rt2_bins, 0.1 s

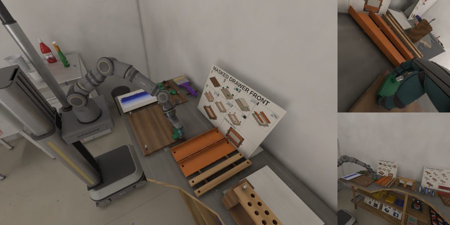R 480 -384 31, 1 0 -100, 8 -100 0, 48, tips 12 8 104, 17 68 105, 4 69 105. Base. Camera 232 -836 703, 29 65 -71, 89 -45 -5

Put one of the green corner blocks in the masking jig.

0 128 128 128 128 128 128 96 128 128 128 128 129 128 128 128 128 128 128 128
